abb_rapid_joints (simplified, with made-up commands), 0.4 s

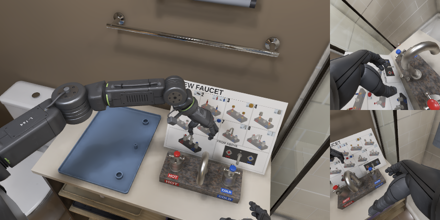R joints 10 76 -1 123 79 -54 76, 488 -277 260, 16 74 -65, 92 -35 -18, 81, tips 13 -10 103, 18 89 104, 3 90 105, -11 90 102, -24 88 86. L joints 91 10 -86 56 95 -57 -16, 649 -46 229, 5 2 -100, -51 86 -1, 50, tips 12 -8 104, 20 -70 105, 5 -70 105, -9 -33 55, -18 -33 50. Torso joints 758. Base. Camera 182 -295 885, 52 46 -72, 67 -74 1
T_ROB_R: MoveAbsJ [10.4,76.3,-0.9,122.9,79.5,-54.5,76.2], v10, fine, tool0;
T_ROB_R: g_MoveTo 80.6;
T_ROB_R: Set_thumb [12.5,-10.4,103.3];
T_ROB_R: Set_index [17.7,89.0,104.3];
T_ROB_R: Set_middle [3.3,89.6,105.3];
T_ROB_R: Set_ring [-10.5,89.9,102.2];
T_ROB_R: Set_little [-23.6,87.9,85.7];
T_ROB_L: MoveAbsJ [91.3,9.6,-86.3,56.0,95.4,-56.8,-15.9], v10, fine, tool0;
T_ROB_L: g_MoveTo 49.7;
T_ROB_L: Set_thumb [12.1,-7.9,104.5];
T_ROB_L: Set_index [19.7,-70.2,105.4];
T_ROB_L: Set_middle [5.1,-70.2,105.2];
T_ROB_L: Set_ring [-8.7,-33.5,54.9];
T_ROB_L: Set_little [-18.1,-32.6,49.6];
Set_torso [758.3];
Set_base [0.0,0.0,0.0];

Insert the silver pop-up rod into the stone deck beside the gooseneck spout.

T_ROB_R: MoveAbsJ [10.7,76.4,-1.0,122.8,79.6,-54.7,76.2], v10, fine, tool0;
T_ROB_L: MoveAbsJ [95.2,29.6,-86.3,82.3,95.7,-59.5,-7.9], v300, fine, tool0;
T_ROB_L: Set_thumb [12.1,-7.3,104.4];
T_ROB_L: Set_index [19.8,-70.1,105.4];
T_ROB_L: Set_middle [5.0,-70.2,105.1];
T_ROB_L: Set_ring [-8.7,-33.4,55.0];
T_ROB_L: Set_little [-17.8,-32.6,49.7];
Set_torso [756.8];
Set_base [0.1,-0.1,0.0];
